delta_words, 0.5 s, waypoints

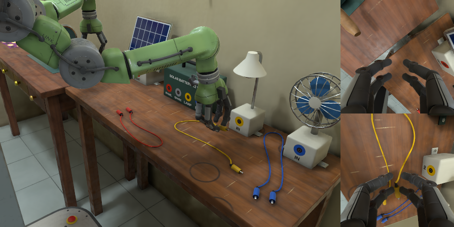R 149 441 767, 24 97 7, 77 -23 59, 16, tips 18 -16 146, 18 16 147, -18 11 146, -18 -14 147. L -328 386 1284, 3 100 5, 100 -3 4, 24, tips 18 20 147, 18 -20 147, -18 -20 147, -18 20 146. Base. Camera 522, 1 47 88, 100 -2 0

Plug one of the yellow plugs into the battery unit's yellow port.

R left 76 up 3 away 92 tipnear 5 ccw 35 tipleft 2 close 1t500500500i500500500m500490496r500511496 L right 0 open 1t500500500i500500501m500500501r500500501 B500500500
